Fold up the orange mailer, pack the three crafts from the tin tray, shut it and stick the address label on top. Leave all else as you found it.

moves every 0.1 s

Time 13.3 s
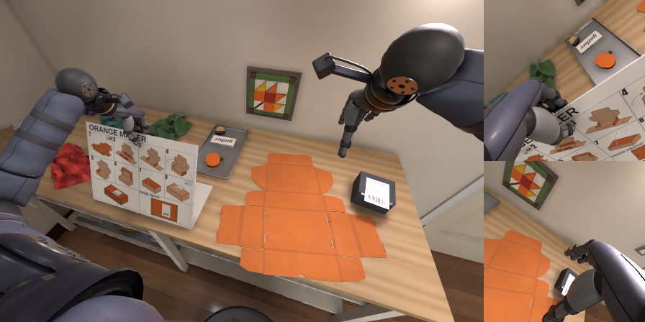C547 R555569338500600500538500593096t515488623i521606624m504606625r487607622l472604602e611546272 L415602374495599484470483406010t515466625i521441626m504441626r488440622l472439609e379584294

Lt500495500i500505500m500505500r500505500l500505500
Lt500495500i500506500m500505500r500505500l500505500
Lt500495500i500506500m500506500r500505500l500500499
Lt500499499i500502499m500501499r500507500l500501500
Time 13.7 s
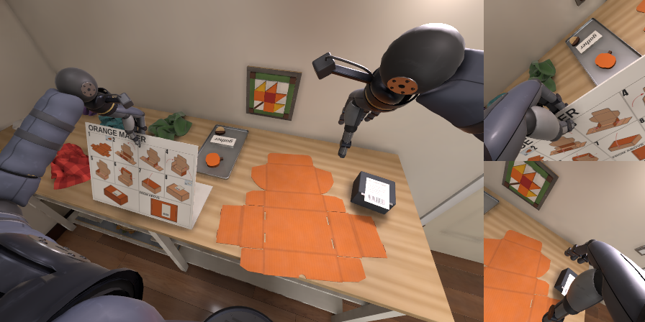C547 R555569338500600500538500593096t515488623i521606624m504606625r487607622l472604602e611546272 L415602374495599484470483406001t515463625i521446626m504447626r487446622l472441609e379584294

Lt502483493i499508496m500503497l501502499
Lt504468484i499515492m500507495r501505498l501502500
Lt506459476i499520490m501510495r501508496l501503499
L501499499500500500500t506461477r501509496
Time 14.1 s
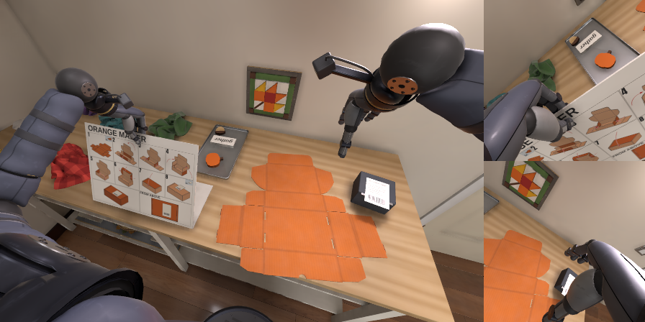C547 R555569338500600500538500593096t515488623i521606624m504606625r487607622l472604602e611546272 L415602374495598483470483406000t516460624i522448625m504447624r487447623l473442609e379584294

Li497520489r501508496
L500499500t505463478i499522489m500510495r502509496l500502500
hold
L500499500
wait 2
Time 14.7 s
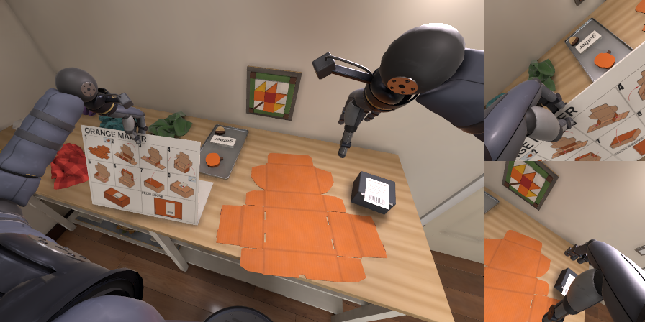C547 R555569338500600500538500593096t515488623i521606624m504606625r487607622l472604602e611546272 L415602374495598483470482406000t516459623i521447625m504447624r487448622l472444609e379584294

L501499500l500502500
L501498500
hold
Ll500503499
hold
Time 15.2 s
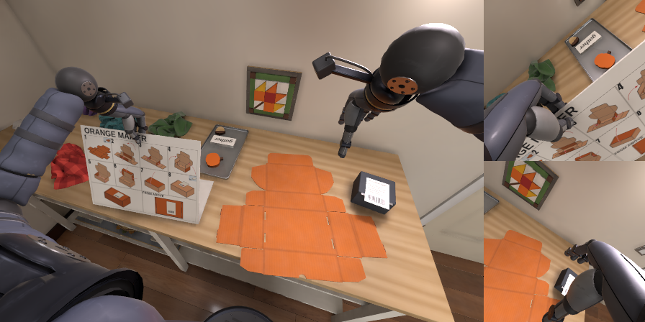C547 R555569338500600500538500593096t515488623i521606624m504606625r487607622l472604602e611546272 L416602374495598483470482406000t516459623i521447625m504448624r487449622l472446609e379583294

hold
L499497496
L498494493t504464479i498522488m500509496r502509496l501502500
L498493492
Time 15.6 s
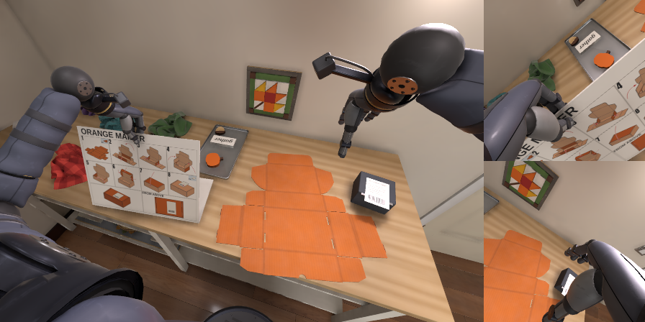C547 R555569338500600500538500593096t515488623i521606624m504606625r487607622l472604602e611546272 L415601372495598483470482406000t516459623i521447625m504448624r487450622l472447609e379584293

L498491491
L498490490
L497488491m502507496l501502499
L497486492
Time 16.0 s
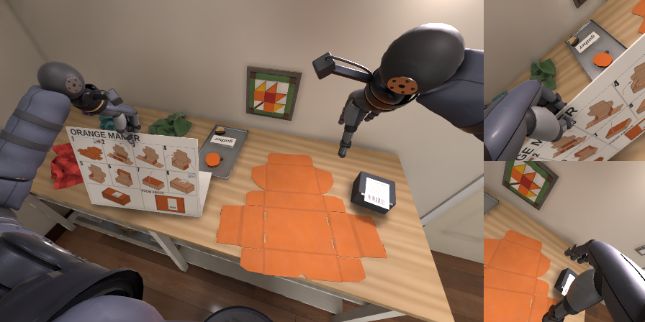C547 R555569338500600500538500593096t515488623i521606624m504606625r487607622l472604602e611546272 L414596368495598483470483406000t516459623i520447625m504449624r488451622l473449609e378584292

L498483494
L500478498
L501474502
L502474505t502464479r501504498
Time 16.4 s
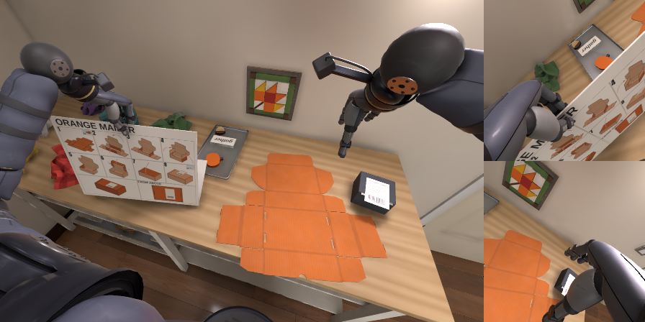C547 R555569338500600500538500593096t515488623i521606624m504606625r487607622l472604602e611546272 L414587368495598484470483406000t517459623i520447625m505449624r488453621l473449608e377579294

L503476505
L501484503
hold
hold
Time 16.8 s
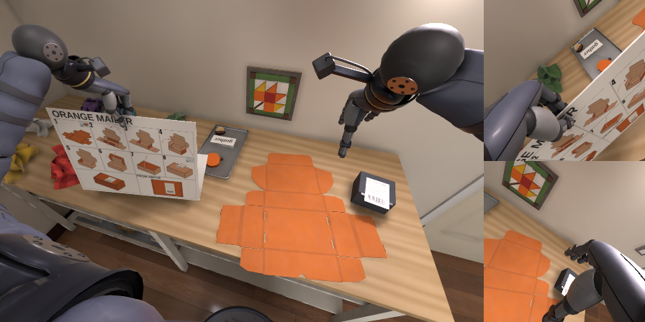C547 R555569338500600500538500593096t515488623i521606624m504606625r487607622l472604602e611545272 L414582369495598483470483406000t517459623i520447625m505449624r488453621l473449608e376572296

hold
hold
Li499523488m500505498
L501499499
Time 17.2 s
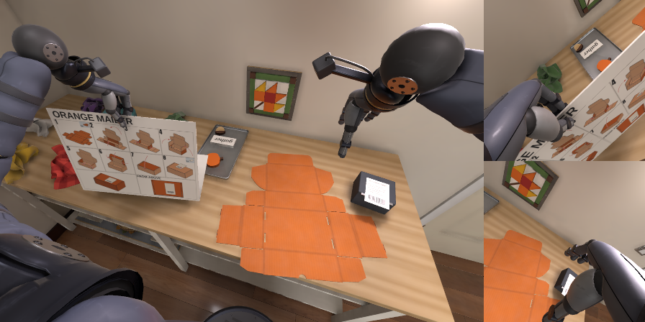C547 R555569338500600500538500593096t515488623i521606624m504606625r487607622l472604602e611546272 L414582369495598483470483406000t517459623i520447625m505449624r488453621l473449608e376572296

hold
hold
L496498500500495500500
L491497500500489500500
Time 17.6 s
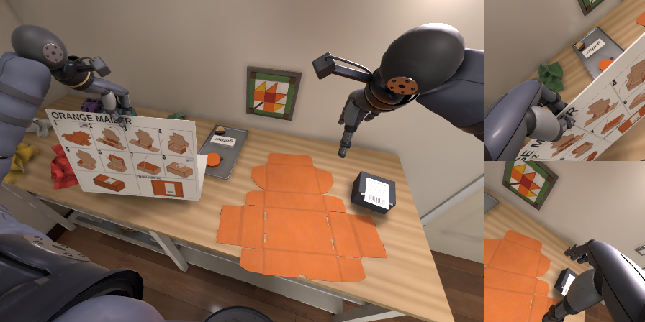C547 R555570338500600500538500593096t515488623i521606624m504606625r487607622l472604602e611545272 L413582369496598483475483405000t516459623i520447625m505449624r488453621l473449608e376572296

L488497501500486500500
L487496501500484501500
L486495501500483501500
L486495501500483500500
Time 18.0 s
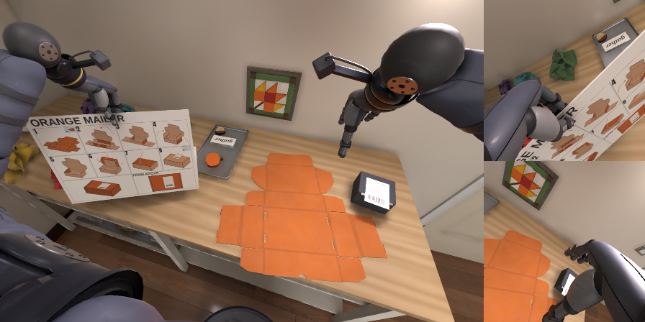C547 R555569338500600500538500593096t515488623i521606624m504606625r487607622l472604602e611546272 L407581370500598483499483402000t516459623i520447625m505449624r488453621l473449608e375573295

L486496501500483500500
L486497501500483501500
L488497501500483501500t501464479r501505497
L489498501500483500500e496490497
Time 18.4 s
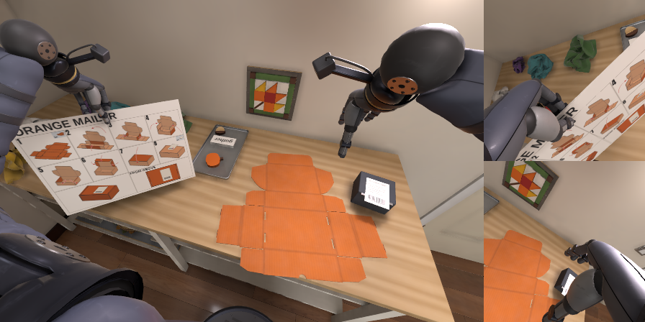C547 R555570338500600500538500593096t515488623i521606624m504606625r487607622l472604602e611546272 L401580370504598483525483405000t516459623i520447625m505449624r488453621l473449608e375572295

L490499501500483500500e494486495
L491501502500483501500e495486497
L491502503500482501500
L491502503500481500500
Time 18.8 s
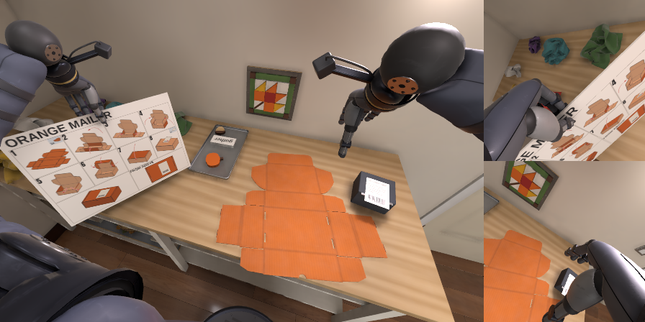C547 R555569338500600500538500593096t515488623i521606624m504606625r487607622l472604602e611545272 L397581372509599485550483415000t516459623i520447625m505449624r488453621l473449608e373566294

L492502503500481500500
L492503503500482500500
L492504503500483500500
L493504502500485500500
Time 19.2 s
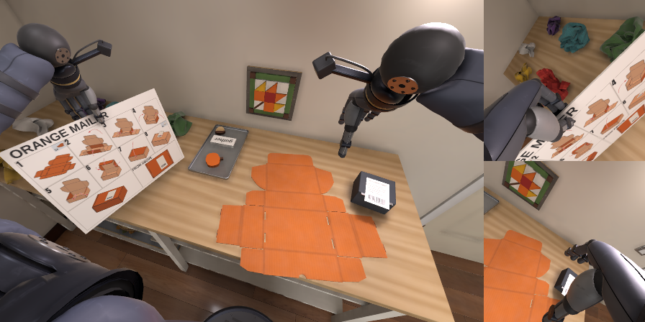C547 R555569338500600500538500593096t515488623i521606624m504606625r487607622l472604602e611545272 L394582373512598488569483429000t516459623i520447625m505449624r488453621l473449608e373562294

L495504502500488500500
L496505501500490501500
L498508500499494501500
L500510499
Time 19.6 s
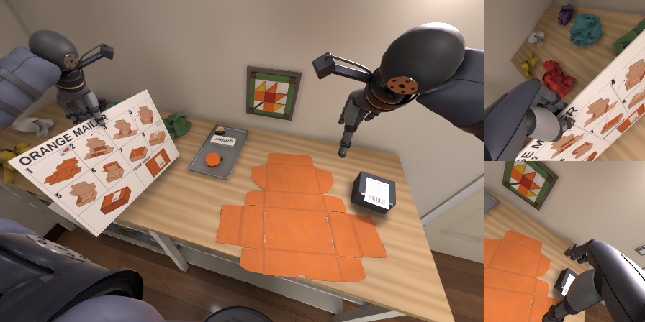C547 R555569338500600500538500593096t515488623i521606624m504606625r487607622l472604602e611545272 L392586374513599489579483441000t516459623i520447625m505449624r489453621l473449608e372558294

L502512499500500500500
L503514498
L502515498t500464480m500504498r500504497
L501514499
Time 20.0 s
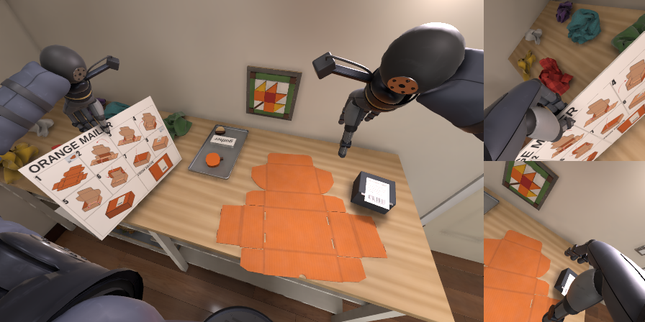C547 R555569338500600500538500593096t515488623i521606624m504606625r487607622l472604602e611545272 L393593374513599489579483441000t516459623i520447625m505449624r488452620l473449608e373564294

L495511502500499500500
L489510505500498500500
L483508507500497500500
L480508508500496500500
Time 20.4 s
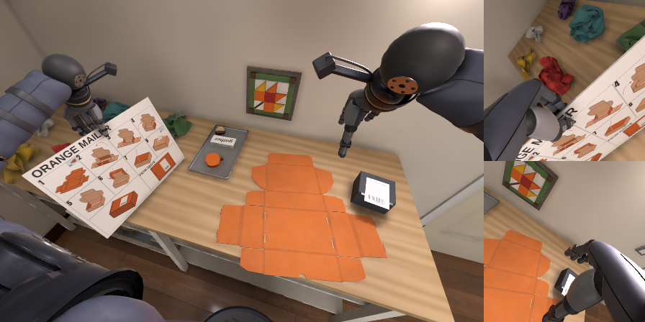C547 R555569338500600500538500593096t515488623i521606624m504606625r487607622l472604602e611545272 L387597376514598490581483443000t515459624i520447625m505448625r487450621l473449608e373567294

L481507508500496500500e499493501
L483506507500497500500
L485505506500497501500
L487505506500497501500
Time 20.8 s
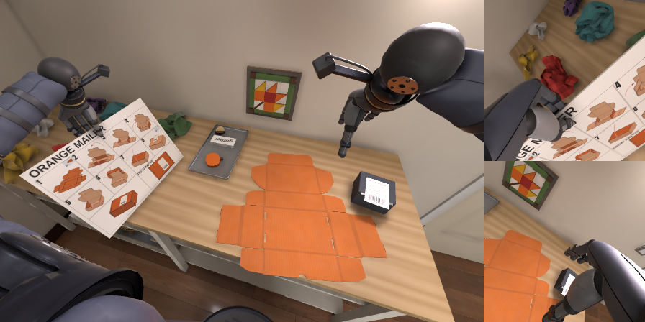C547 R555569338500600500538500593096t515488623i521606624m504606625r487607622l472604602e611545272 L380600380515598491583482447000t515459624i520447625m505448625r487450621l473448609e373565294

L488504505
L490503504500498501500
L494502502
hold
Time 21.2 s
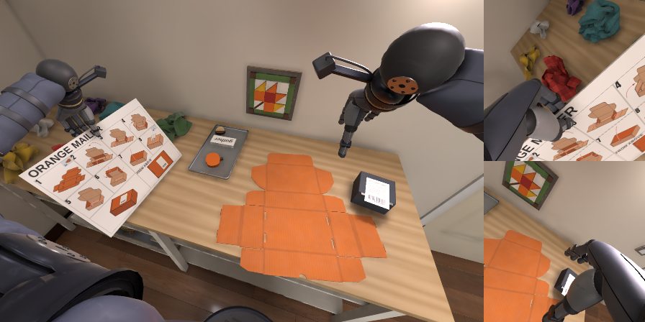C547 R555569338500600500538500593096t515488623i521606624m504606625r487607622l472604602e611545272 L377602381515598491584482449000t515459624i520447625m505448625r487450621l473447609e373565295

hold
hold
Lt501465480r502508496l502503499
R499501499499500501500
R497503498498499503500
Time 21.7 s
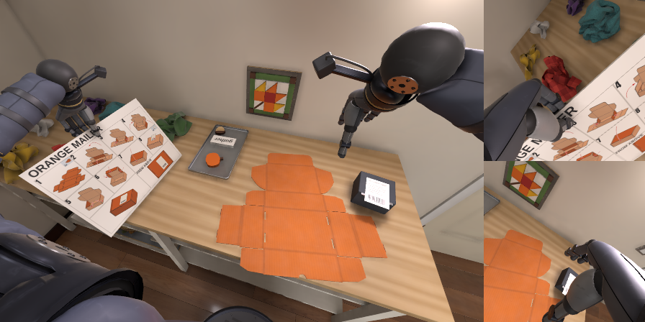C547 R555570338499600499538501593096t515488623i521606624m504606625r487607622l472604602e611546272 L377602382515598491584482449000t515459623i520447625m505448625r487450621l473447609e373565295

R495506496498498504500e502502498
R493508495497498506500e503502497
R490509493495497508500e503502497
R487510491494497510500e503504497
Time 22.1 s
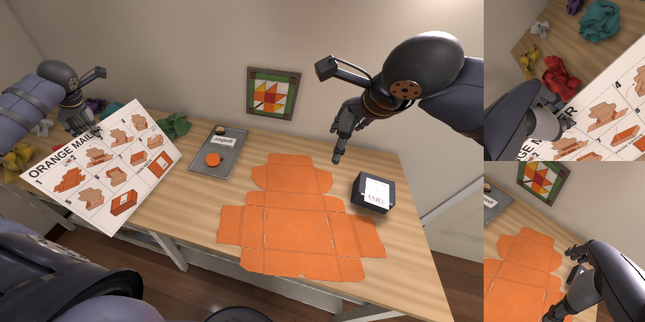C547 R550574335489599493533511594096t515488623i521606624m504606625r487607622l472604602e612547271 L377602382515598491584482449000t515459623i520447625m505448625r487450621l473447609e373565295

R485511489493497512500e504506496
R483512487491497515500e505507495
R481511485490497517500e505505493
R479509484490498519500e506506493 L500499499500499501500
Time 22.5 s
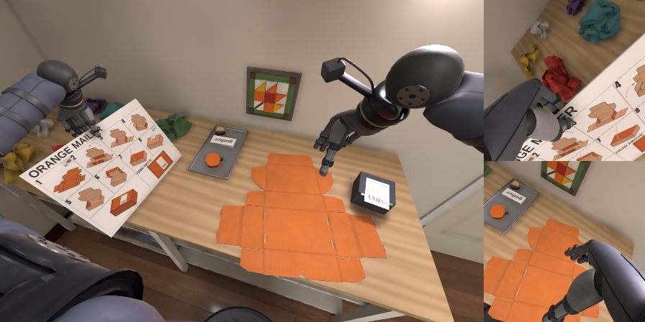C547 R541578328467592479524530592096t515488623i521606624m504606625r487607622l472604602e614549269 L377601382515598491584483449000t515459623i520447625m505448625r487450621l473447609e373564295

R478506482489499520500e507509493
R476502480487499522500e507508492 L500499500
R475499479486500525500e507509491
R476494480485502527500e507509490
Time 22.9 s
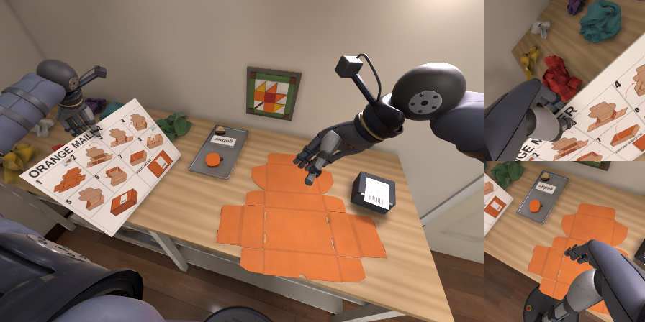C547 R529578319438569463509553584096t515488623i521606624m504606625r487607622l472604602e617553266 L377602382515598491584483449000t515459623i520447625m505448625r487450621l473448609e373565295

R477488481484503528500e508510489
R479483483483505529500e508510488 Lt500466481l502503498
R481477487481507530500e507510489
R486471492479509531500e507509488
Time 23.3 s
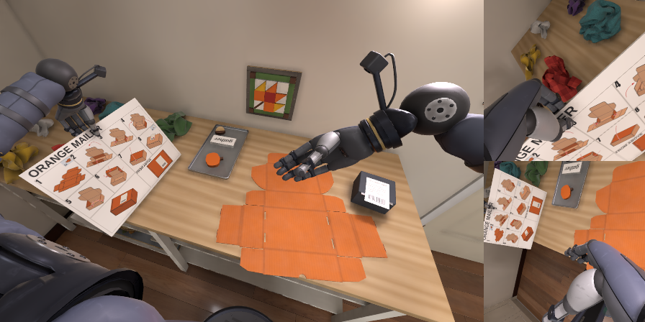C547 R519567312413524457487573567096t515488623i521606624m504606625r487607622l472604602e620556261 L377601382515599491584483449000t515459623i520447625m505448625r487450621l473448608e373564295

R491469498478511532500e507511487
R498466505477513532500e508510485
R505467512475515532500e508510484
R513469519473517532500e507510484
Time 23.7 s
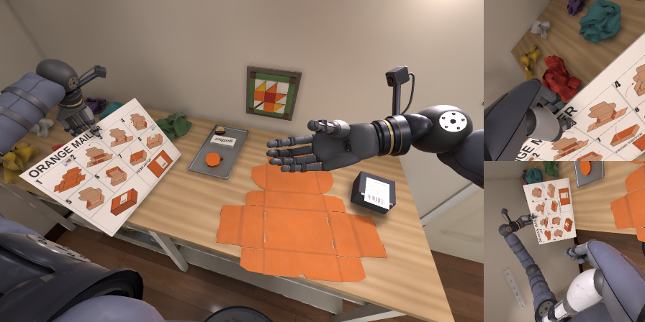C547 R519551317408467479461581545096t515488623i521606624m504606625r487607622l472604602e623561255 L377602382515598491584483449000t515459623i520447625m505448625r487450621l473448608e373565295

R521474526471518531500e508510482
R529480531470519530500e506510484
R536488535468520530500e506510483
R542499538467521529500e506509482
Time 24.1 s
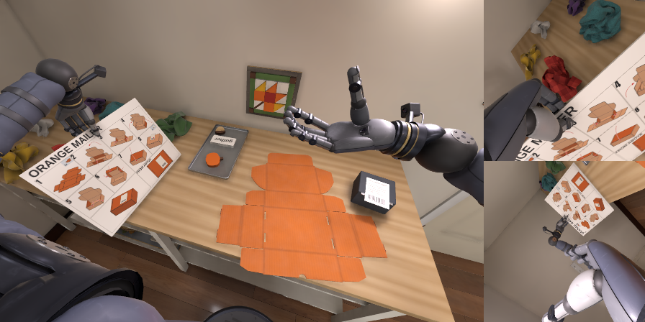C547 R531542330429433521438574526096t515488623i521606624m504606625r487607622l472604602e626565248 L377601382515598492584483449000t515459623i520447625m505448625r487450621l473448608e373564295

R546510538466521527500e506509481
R549522535465520526500e505508482
R550533530464520525500e505506482
R550543524463520524500e505505481
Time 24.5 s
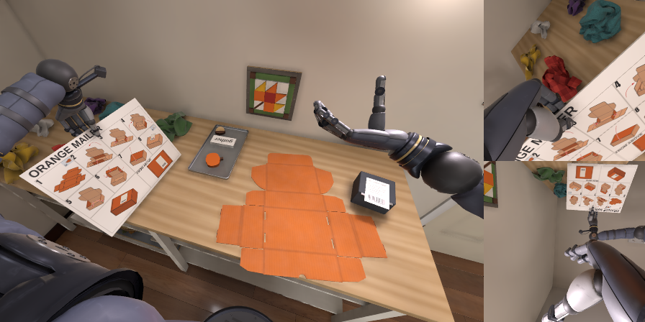C547 R557553349477442578416552514096t515488623i521606624m504606625r487607622l472604602e628568240 L377602382515598492584483449000t515459623i520447625m505448625r487450621l473448608e373564295

R547551517462519523500
R544558509462518522500
R541561500463517521500e503504483
R535562491463515520500e504501482
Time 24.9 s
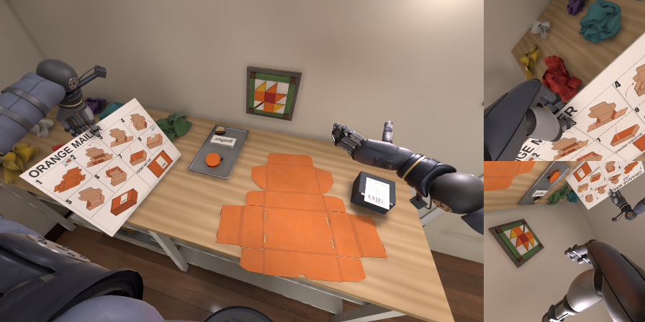C547 R575577353510485598406532514096t515488623i521606624m504606625r487607622l472604602e630570232 L377602382515598491584483449000t515459623i520447625m505448625r487450621l473448608e373565295

R529561483464514520500e503500484
R524557477465513519500e503500484
R520551473466513519500e502500487 Li499522489m499505498r502508495
R517544470468512518500e502499487
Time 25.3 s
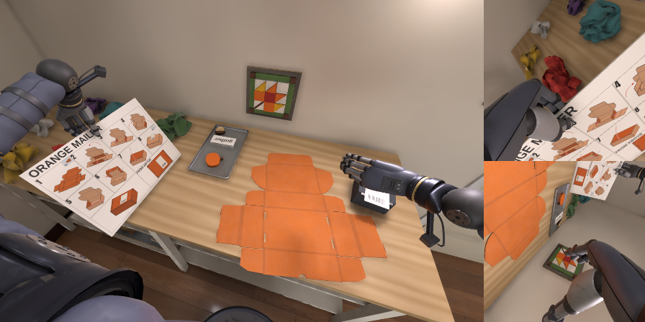C547 R587607341525548584403510524096t515488623i521606624m504606625r487607622l472604602e631570225 L377601382515598492584483449000t515459623i520447625m504448625r488450621l473448608e373564295

R513537468470511518500e501499489
R508531467472510517500 Lt500467482m501504499r501507496
R505525467473509516500
R501520468475507516500
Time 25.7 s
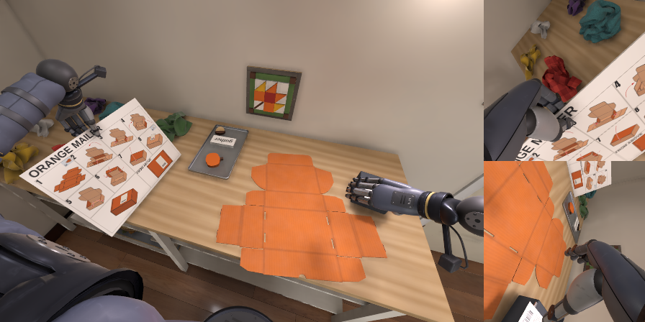C547 R590622325518583553407497536096t515488623i521606624m504606625r487607622l472604602e631569220 L377602382515598492584483449000t515459623i520447625m504448626r488449621l473447608e373565295

R499515469478506515500
R497510471480505513500 Lm500505497
R496506474482504512500
R496504476485504511500
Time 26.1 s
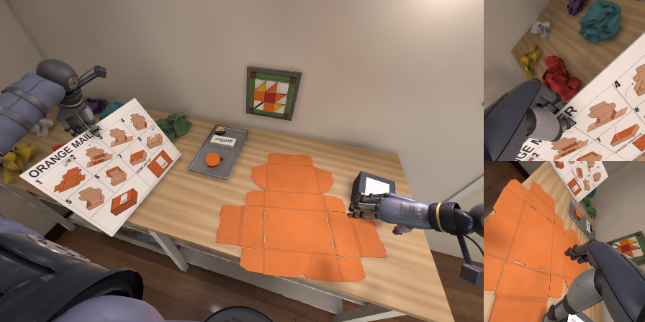C547 R588626311502597526411490545096t515488623i521606624m504606625r487607622l472604602e632568217 L377602382515598491584483449000t515459623i520447625m504448625r488449621l473447608e373565295

R496502479487503510500
R496500483489502508500
R497499487491502507500 L500500499499500501500
R497499489493501506500
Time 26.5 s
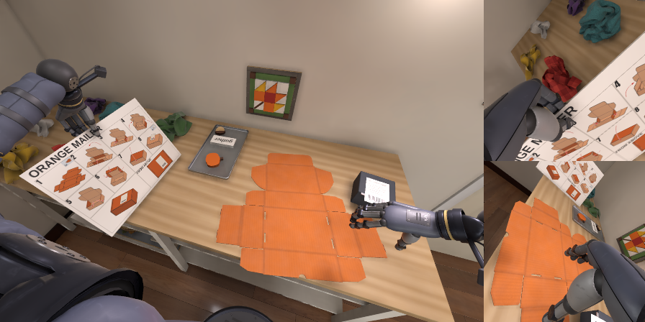C547 R586626304491599511414486549096t515488623i521606624m504606625r487607622l472604602e632567214 L377602382515598491584483449000t515459623i520447625m504448625r488449621l473447608e373564295

R498500493495501504500
R499500496497501502500
hold
hold
hold
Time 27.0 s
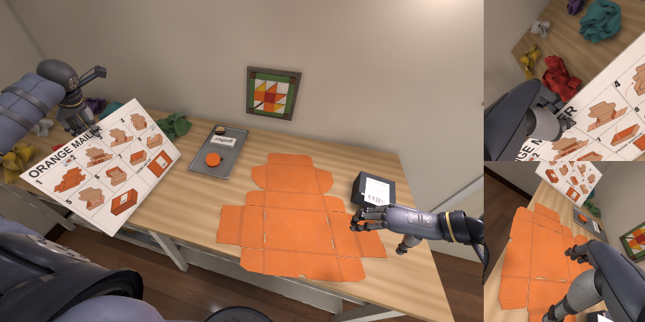C547 R585626302488599507415486551096t515488623i521606624m504606625r487607622l472604602e632567214 L377602382515598491584483449000t515459623i520447625m504448625r488449621l473447608e373564295

L500500500500500500500t499481492i500513495m500503499r501504498l501502499
Lt500498500i500501500m500501500r500501500l500501500
Lt500501500i499499500m500499500r500499500l500499500
Lt500502500i499498500m500497500r500497500l499497500
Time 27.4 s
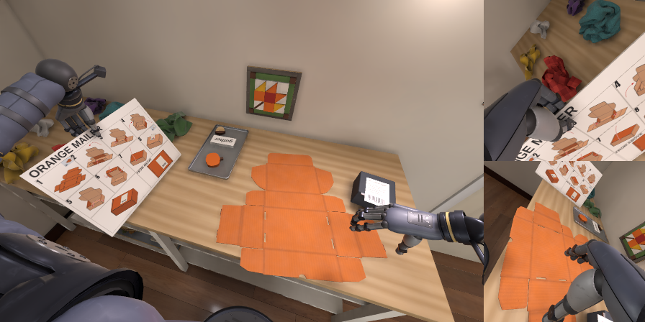C547 R585626302488599507415486551096t515488623i521606624m504606625r487607622l472604602e632567214 L377602382515598491584482449001t515461624i520445626m504447626r488448622l473446609e373565295

R500500500 Lt500503499i500497499m500496499r500496500l500496500
L501500499t500507500i500493500m500491500r500492500l500492500
Lt500515500i500483499m500486499r500487500l500488501
Li500484499m500487500l499489501
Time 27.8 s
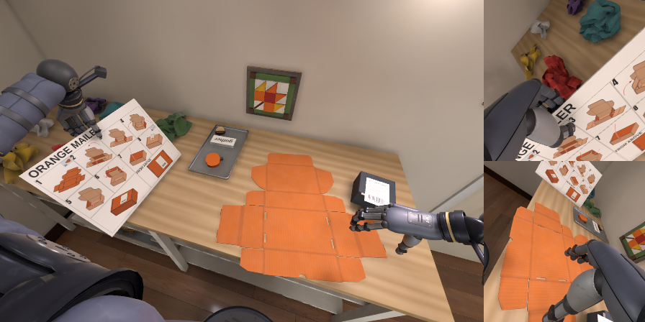C547 R585626302488599507415486551096t515488623i521606624m504606625r487607622l472604602e632567214 L377602381515598491584483449016t515468624i520436626m504438625r488440622l473438609e373565295

Li500490499r500490500l500490500
Li500499500r500494500l500493500
Lt500501501i500503501
hold
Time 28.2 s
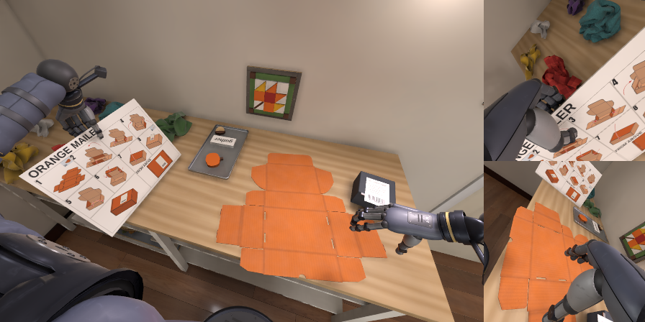C547 R585626302488599507415486551096t515488623i521606624m504606625r487607622l472604602e632567214 L377602381515598491584483449033t515477624i520428625m504430625r488429622l472427609e373565295

hold
hold
L500493500t500506500i501494500m500493500r500493500l500494500
L501479500
L501467499l500495500
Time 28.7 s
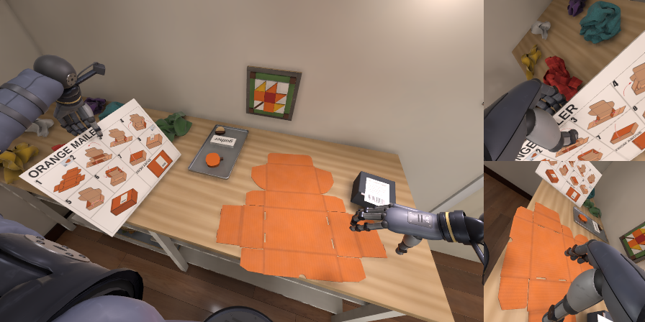C547 R585626302488599507415486551096t515488623i521606624m504606625r487607622l472604602e632567214 L377600381515598491584483449038t515480625i521426626m504426625r488426622l472424609e373562295

L502463498
L506469497500502500500t500506500i500495500m500495500r500495500l500494500
L513483495501506500500t500513500i500487500m500488500r500488500l500487499
L521495494501511501500l500489499
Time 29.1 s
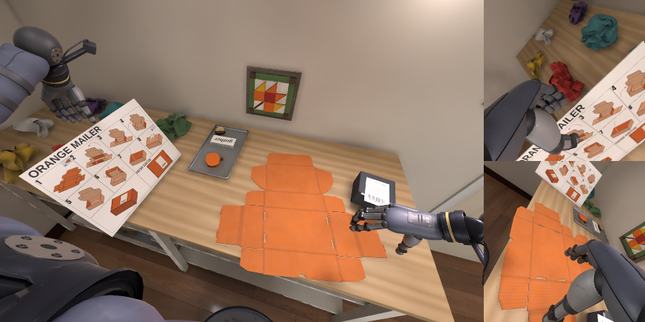C547 R585626302488599507415486551096t515488623i521606624m504606625r487607622l472604602e632567214 L380585380514599491582483446055t515488625i521418626m504418625r488417622l472414610e373557296

L525498492501513501500
L527497490501515501500
L529497489502516501500r500499500
L531498488502517501500
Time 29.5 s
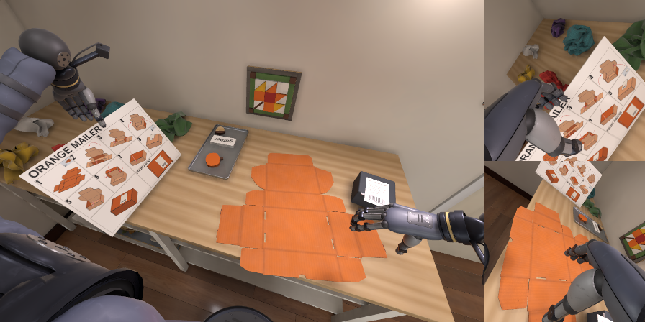C547 R585626302488599507415486551096t515488623i521606624m504606625r487607622l472604602e632567214 L392584376510599491568487428070t515496625i521411626m504411625r488411622l472408608e373565294

L532498488501518501500
L532498488502518502500e501507498
L533499489502519502500
L533499489502519501500
